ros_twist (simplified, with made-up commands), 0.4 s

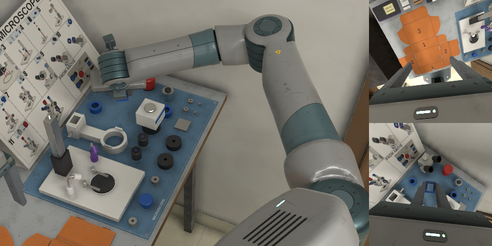R 721 -496 896, 34 -41 -85, -77 -63 0, 31. L 589 32 1092, 0 0 -100, 0 -100 0, 128. Base. Camera 31 258 1969, 35 -54 -77, -84 -55 0

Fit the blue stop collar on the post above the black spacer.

right_twist: {linear: {x: 0.009, y: 0.060, z: 0.058}, angular: {x: 0.00, y: 0.00, z: 0.72}}
right_gripper: {position: 0.000}
left_twist: {linear: {x: 0.000, y: 0.000, z: 0.000}, angular: {x: 0.00, y: 0.00, z: 0.00}}
left_gripper: {position: 0.128}
cmd_vel: {linear: {x: 0.000, y: 0.000}, angular: {z: 0.000}}
